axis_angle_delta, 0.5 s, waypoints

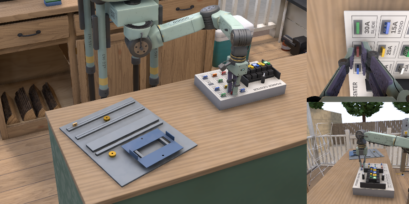R 655 262 937, 0 0 -100, -100 0 0, 14. Base. Camera 2031 -745 2005, -75 34 -56, 41 91 2

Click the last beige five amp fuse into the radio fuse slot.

position: -0.3 -2.2 2.5; rotation: -0.21 0.11 0.97 0.3; gripper: 1.4
base: 0.0 0.0 0.0
